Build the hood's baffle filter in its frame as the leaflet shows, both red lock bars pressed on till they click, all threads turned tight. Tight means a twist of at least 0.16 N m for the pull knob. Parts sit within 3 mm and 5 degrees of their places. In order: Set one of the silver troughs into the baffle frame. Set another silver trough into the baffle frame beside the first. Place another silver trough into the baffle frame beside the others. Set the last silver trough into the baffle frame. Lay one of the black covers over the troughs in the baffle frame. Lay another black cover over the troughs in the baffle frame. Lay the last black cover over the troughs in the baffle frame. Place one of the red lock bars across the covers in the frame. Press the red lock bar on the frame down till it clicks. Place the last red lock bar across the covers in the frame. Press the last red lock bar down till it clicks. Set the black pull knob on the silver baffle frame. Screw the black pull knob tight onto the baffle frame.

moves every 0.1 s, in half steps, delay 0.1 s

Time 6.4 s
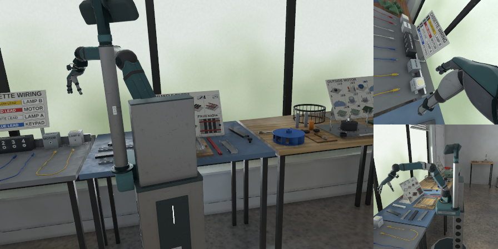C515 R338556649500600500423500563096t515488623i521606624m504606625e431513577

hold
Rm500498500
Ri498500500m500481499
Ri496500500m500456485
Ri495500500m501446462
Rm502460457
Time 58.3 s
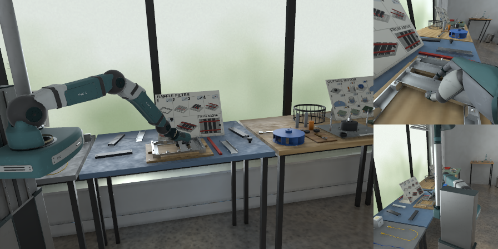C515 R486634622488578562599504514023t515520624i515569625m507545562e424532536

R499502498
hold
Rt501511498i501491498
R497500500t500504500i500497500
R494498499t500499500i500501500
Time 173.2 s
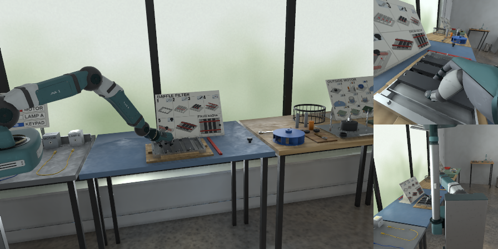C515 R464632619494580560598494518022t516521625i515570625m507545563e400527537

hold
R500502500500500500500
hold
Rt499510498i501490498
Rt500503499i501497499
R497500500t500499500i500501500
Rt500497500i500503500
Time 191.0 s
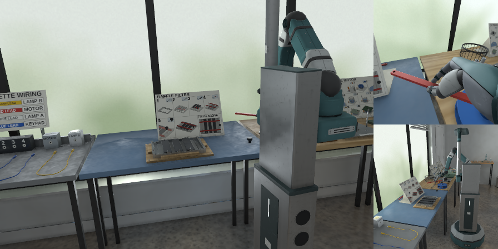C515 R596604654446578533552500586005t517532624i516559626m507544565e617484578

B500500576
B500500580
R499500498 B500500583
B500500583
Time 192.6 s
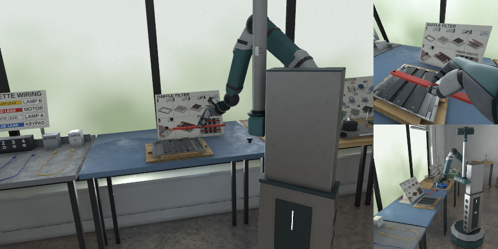C515 R511604613438578492486500599005t517532624i516559626m507544565e576484567

Rt499505499
hold
hold
R485506510
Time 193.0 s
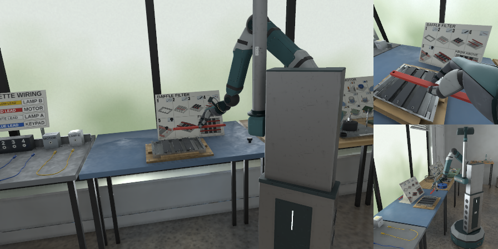C515 R512604613438578492487500599005t515532625i516559626m507544565e576484567

R466514525
R446524538497500500500
R434528545t502506498i501494498
R428530550497498500500t502508498i501492497m500500499
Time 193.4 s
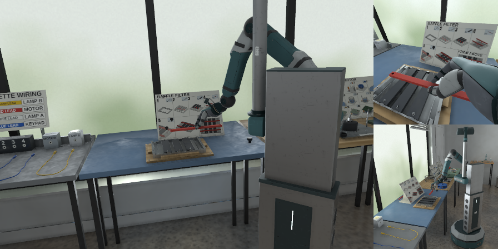C515 R505607618438578491486501599005t515532625i516559626m507544565e573489569

R426532555499498498500t502509498i501491497m500501499
R424532556497500500500t501510497i501490497m500501498
R424532556497500500500t501512496i501489496
R430532551497500500500t501513496i502488496
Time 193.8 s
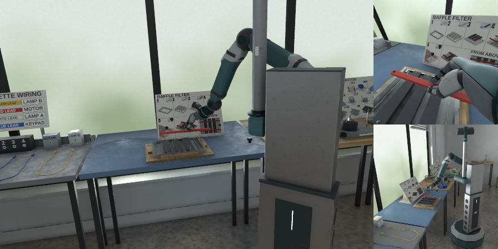C515 R488615629438578488486503599004t516533624i516559625m507545563e564504575

R441534545
R463534530500500500500
R483530517
R497518505
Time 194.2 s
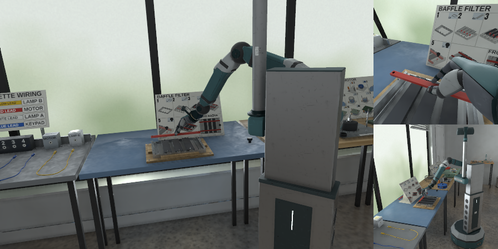C515 R477622637439578487485505599004t516533624i516559625m507545563e559515578

Rt501508498i501492497
Rt501505499i501495499
Rm500500501
R501500502
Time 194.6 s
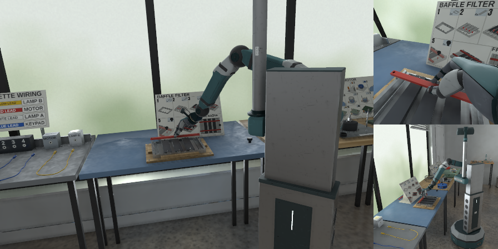C515 R477624637439578488485504599005t516532625i516559626m507545563e559516579

R501504502i500494498m500499502
R503506500503498500500
R503508500504498502500
R503510500504498502500
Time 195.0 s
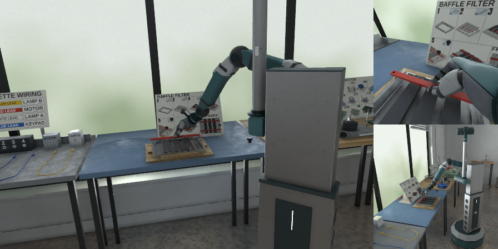C515 R477625638439578488485503599005t516532625i516559626m507544565e559517579

R500510500
R500510500
R500510500
R502510499
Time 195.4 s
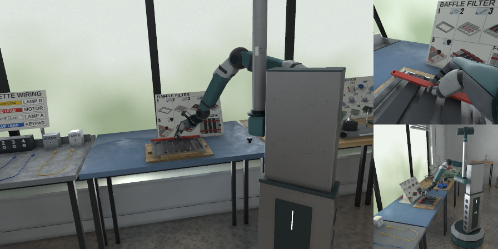C515 R477626638438578489484502599005t516532625i516559626m507544565e559519579

R500510500
R500510500
Rt500506498i501494498
Rt499508498i501493498m500500499
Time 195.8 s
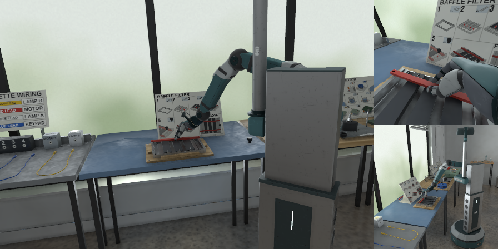C515 R477628638438578489484501599005t517532625i516559625m507544565e558520580

Rt499509497i501492497m500501499
Rt500511497i502491497m500501498
R502504499t500513496i502489496
R502498499i502488496
R500492500500500500500
R500486500
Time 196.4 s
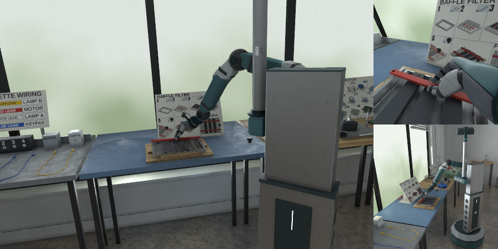C515 R477628638438578489484502599004t516533624i516559625m507545563e558520579

R501482502t500508497i501492497
R501486502t500505499i501495499
Rm500500501
hold
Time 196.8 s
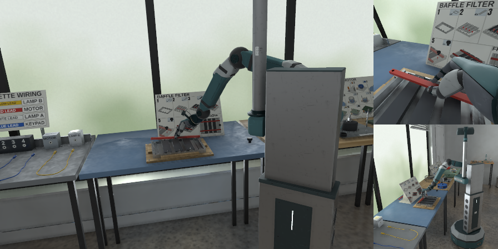C515 R477625638438578489484501599005t516532624i516559625m507545563e559518579

Rm500499502
hold
hold
R499500498
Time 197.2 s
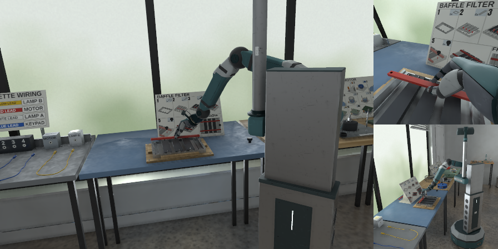C515 R477625638438578489484501599005t516532625i516559626m507544565e559518579

hold
R500500497
hold
hold
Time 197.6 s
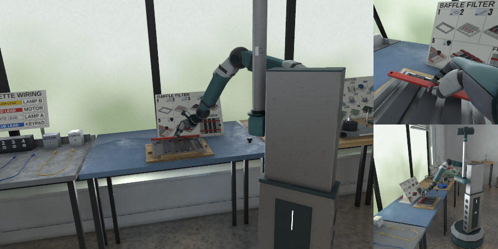C515 R477625638438578489484501599005t516532625i516559626m507544565e559518579

hold
R500496500494502499500
R500492500490506498500
R500490500487506497500
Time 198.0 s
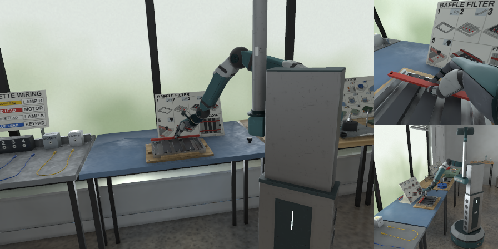C515 R477625638438578488486504599005t516532625i516559626m507544565e559517579

R500492500490506498500
hold
hold
R503498500500500500500
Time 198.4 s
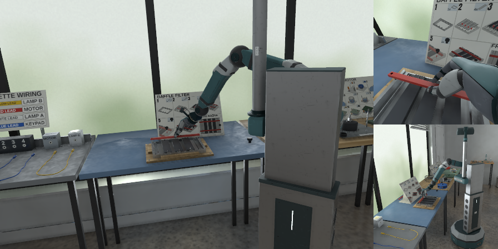C515 R477624637439578485489510599005t516532625i516559626m507544565e559516579

hold
R500500500
R500504500
R500506500499500498500
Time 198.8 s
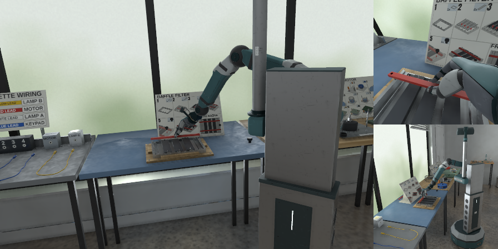C515 R477624638439578485489510599005t516532625i516559626m507544565e559517579

R502508499
R502508499
R502510499
R500510500
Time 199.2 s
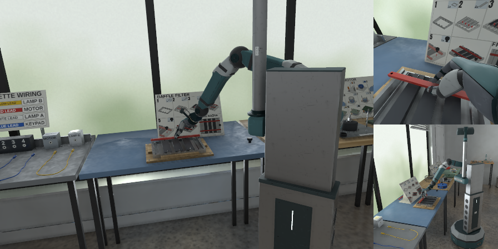C515 R477626637439578485489510599005t516532625i516559626m507544565e559518579

R500510500
R502508499
R502508499
R500508500
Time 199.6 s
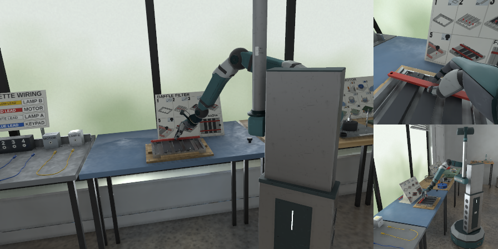C515 R477628637439578485489510599005t515532625i516559626m507544565e559519579

R500506500
hold
Rt502508498i500494498
Rt502509497i500493497m500501499
Rt501507498i500494498
R502500499t500502500i501498500m499500500
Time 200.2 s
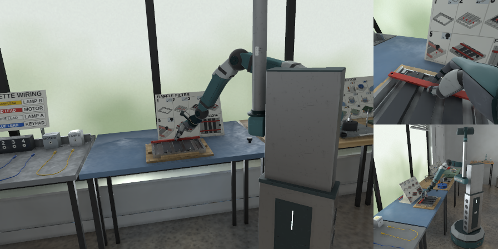C515 R477629637439578485489510599005t516532624i516559625m507545564e558520579

R502498499t500499500i501501500m500499501
Rt500497500i500503500
R500498497t500495500i500505500
R500490497
R500480500t500498500i500503500m500500502
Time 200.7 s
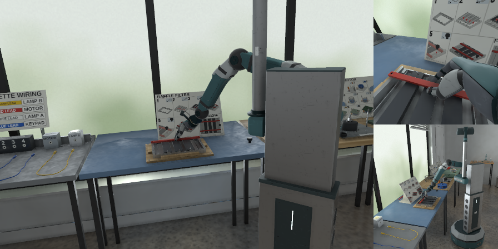C515 R477629637439578485489510599011t516528625i516563626m507544565e559519579

R500478500t499500500i499502500m500500505
R500482500i499501500m499500506
R500488500t500501500m499500502
R500494500m500500502
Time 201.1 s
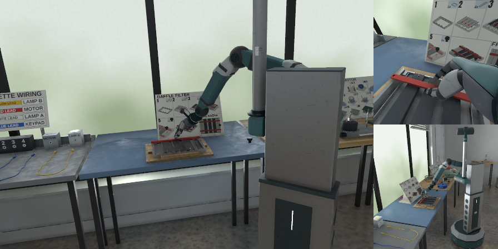C515 R477625637439578485489510599013t515527625i516566626m506544570e559516579

Rm500500502
hold
Rt500506500i500494500m500500503
R500498500501496494500
R497498500504490489500t500506500i501493500
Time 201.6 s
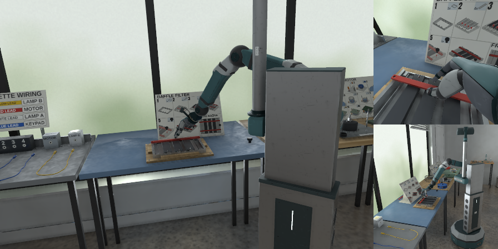C515 R477624637439578485489510599010t515529625i515564626m506543573e559516579

R497498500505484483500i500497500
R497498500507480479500t500505498i501494498m500500499
R496496501509476480500t500503500i500498500m499500500
R494498499511474478500t500504499i501495499
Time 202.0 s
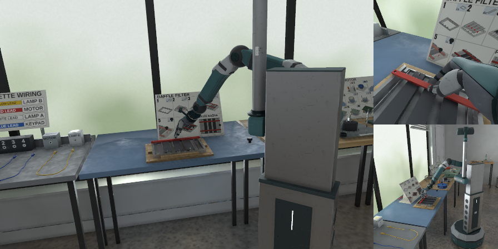C515 R477624637450585482480509598000t516536624i516557625m506544574e559516578

R494498499511474478500t500507498i501492498m500500497
R494498499512474480500t500499500i500501500m501500500
R497498500513472482500i499504501
R496498498513472482500m500500502
